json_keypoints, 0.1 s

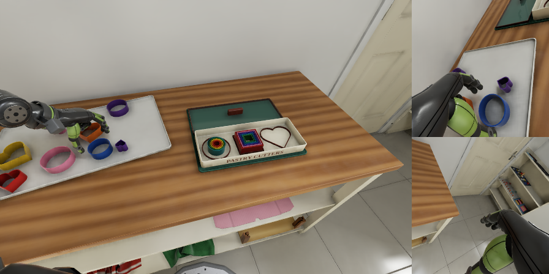R 328 -483 271, 1 0 -100, 87 -49 1, 96, tips 15 -12 123, 21 106 124, 4 106 125, -13 107 122, -28 104 102. L 422 428 69, 0 0 -100, -97 26 0, 78, tips 15 0 125, 24 -93 125, 7 -94 125, -10 -40 66, -22 -39 59. Base. Head 10 48. Camera 97 14 515, 66 11 -75, 17 -98 0
{"right": {"points": [327.1, -482.4, 391.1, 277.5, -454.3, 270.6, 378.9, -510.7, 271.5], "thumb": [14.9, -12.0, 123.1], "index": [21.1, 105.7, 124.2], "middle": [4.0, 106.3, 125.3], "ring": [-12.5, 106.7, 121.6], "little": [-28.1, 104.4, 102.2]}, "left": {"points": [422.4, 428.4, 188.7, 375.1, 440.9, 68.6, 469.8, 415.4, 68.7], "thumb": [14.8, -0.3, 124.5], "index": [24.0, -93.3, 125.4], "middle": [6.7, -93.6, 125.3], "ring": [-9.9, -40.4, 65.7], "little": [-21.6, -38.7, 59.5]}, "base": [0.0, 0.0, 0.000], "head": [0.174, 0.842]}

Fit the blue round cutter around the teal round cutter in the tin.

{"right": {"points": [327.2, -482.5, 391.0, 277.6, -454.4, 270.6, 379.0, -510.7, 271.5]}, "left": {"points": [422.3, 427.4, 185.2, 375.2, 439.9, 65.2, 469.6, 414.4, 65.2], "thumb": [15.0, -0.8, 124.5], "index": [24.0, -93.6, 125.3], "middle": [6.6, -93.8, 125.3], "ring": [-10.0, -40.5, 65.6], "little": [-20.9, -38.6, 59.1]}}
